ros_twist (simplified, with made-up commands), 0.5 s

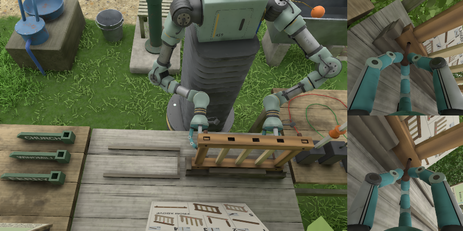R 522 -188 809, 94 -22 -25, -7 -87 49, 11, tips 0 -12 146, 13 7 146, -11 7 146. L 578 167 809, 93 -25 -25, 24 -11 97, 11, tips 0 13 146, 11 -6 146, -12 -7 146. Base. Camera 948 -395 1849, -50 9 -86, 13 99 3

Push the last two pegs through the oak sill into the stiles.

right_twist: {linear: {x: 0.022, y: -0.006, z: -0.004}, angular: {x: 0.00, y: 0.00, z: 0.00}}
right_gripper: {position: 0.000}
right_thumb: {thumb_x: 0.000, thumb_y: 0.000, thumb_z: 0.000}
right_index: {index_x: 0.000, index_y: 0.000, index_z: 0.000}
right_middle: {middle_x: 0.000, middle_y: 0.000, middle_z: 0.000}
left_twist: {linear: {x: 0.022, y: -0.007, z: -0.002}, angular: {x: 0.00, y: 0.00, z: 0.00}}
left_gripper: {position: 0.000}
left_thumb: {thumb_x: 0.000, thumb_y: 0.000, thumb_z: 0.000}
left_index: {index_x: 0.000, index_y: 0.000, index_z: 0.000}
left_middle: {middle_x: 0.000, middle_y: 0.000, middle_z: 0.000}
cmd_vel: {linear: {x: 0.000, y: 0.000}, angular: {z: 0.000}}
